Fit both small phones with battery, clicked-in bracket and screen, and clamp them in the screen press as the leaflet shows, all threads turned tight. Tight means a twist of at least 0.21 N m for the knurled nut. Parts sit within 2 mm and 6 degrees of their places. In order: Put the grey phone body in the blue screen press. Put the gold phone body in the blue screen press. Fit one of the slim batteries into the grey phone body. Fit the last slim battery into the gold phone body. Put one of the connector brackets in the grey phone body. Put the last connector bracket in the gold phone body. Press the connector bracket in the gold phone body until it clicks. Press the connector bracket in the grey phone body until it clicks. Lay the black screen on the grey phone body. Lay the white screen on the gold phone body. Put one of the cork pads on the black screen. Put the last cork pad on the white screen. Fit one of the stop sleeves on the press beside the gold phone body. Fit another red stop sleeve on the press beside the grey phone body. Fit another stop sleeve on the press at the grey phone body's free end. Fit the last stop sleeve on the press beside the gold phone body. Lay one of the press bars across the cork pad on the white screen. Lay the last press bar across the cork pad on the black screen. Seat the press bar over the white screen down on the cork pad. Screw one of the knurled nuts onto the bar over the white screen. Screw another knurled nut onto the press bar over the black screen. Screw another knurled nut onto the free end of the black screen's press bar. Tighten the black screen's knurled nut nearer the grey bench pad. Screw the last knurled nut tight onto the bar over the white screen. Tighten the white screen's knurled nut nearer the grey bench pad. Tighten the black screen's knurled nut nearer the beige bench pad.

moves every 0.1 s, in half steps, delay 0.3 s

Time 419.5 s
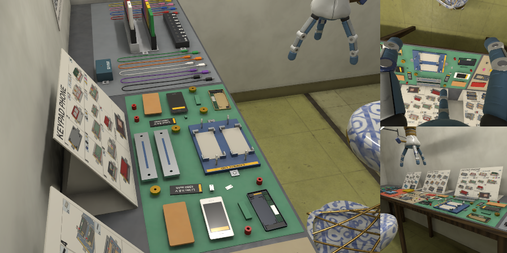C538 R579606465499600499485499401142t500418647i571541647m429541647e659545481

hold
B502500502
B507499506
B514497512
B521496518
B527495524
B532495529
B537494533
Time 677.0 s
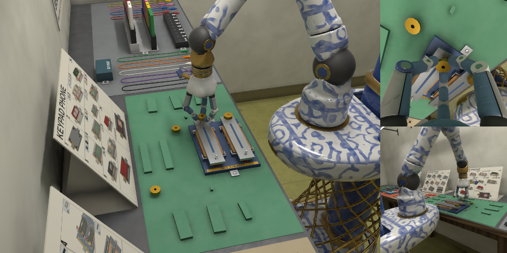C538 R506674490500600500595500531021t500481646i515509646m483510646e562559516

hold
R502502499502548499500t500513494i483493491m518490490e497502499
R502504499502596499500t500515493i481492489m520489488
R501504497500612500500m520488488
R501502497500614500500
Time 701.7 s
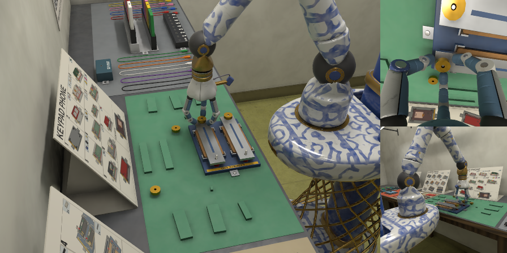C538 R506676489500600500494500400035t500474646i522513646m478512647e560554493

R500500500
Rt500503500i498499500m502499500
Rt500505500i496498500m504498500
Rt500505500i496498500m504498500
Rt500505500i496498500m504498500
Rt500499500i496498500m504498500
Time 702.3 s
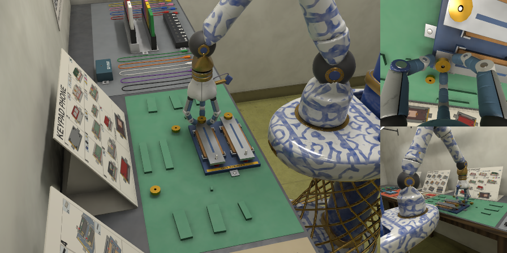C538 R506676489500600500495500400031t500477647i521512647m479512647e561554493

Rt500499500i496498500m504497500
Ri496498500m500500499
Rt500504499i496498499m504498498
Rt500511496i489494494m512493494
Rt500513495i486492492m516491492
R500500500500508500500
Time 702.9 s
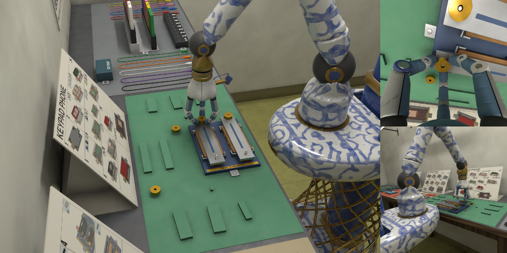C538 R506676489500600500495500400023t500479647i516509647m483509646e561554493

R500500500500550500500
R500500500500594500500
R500498500500612500500t500512495i485494492m515490492
R498498501502616499500t500513494i482493490m517489490
R498500501502618499500t500514493i480492489m518487489
R498498501501618502500t500515493i479492488m519486488
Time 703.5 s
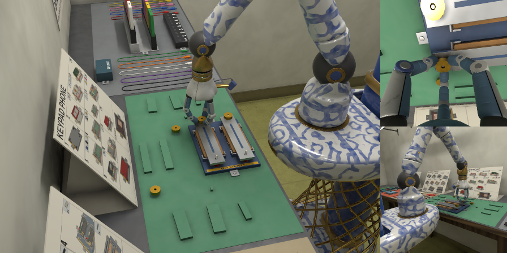C538 R506676489500600500440500420021t500480646i516507646m484510646e560554490

R498498501501616502500
R499498503502616499500i479493488
R501498502502616499500
R501498502501616502500
R501498502501616502500
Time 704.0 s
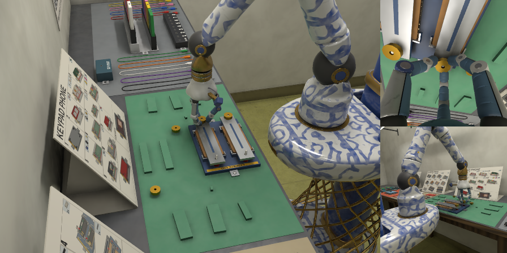C538 R505676489501600500402501520021t500481646i516507646m485510646e560554484

R501498502503616501500
R501498502503616501500
R501496502501616502500i479494488
R503496501501616502500
R503498501502616499500
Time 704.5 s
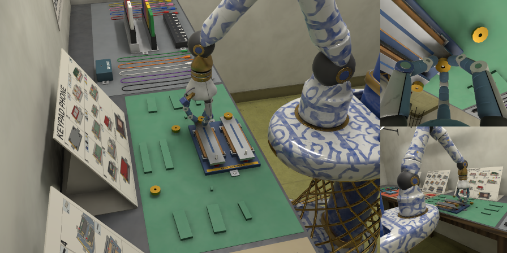C538 R505676489500600500475500597021t500481646i515507646m484510646e559554477

R503498501502616499500
R503496501503616501500
R503496501503616501500
R503498501501616502500i479495489m519486488
R503496501501616502500
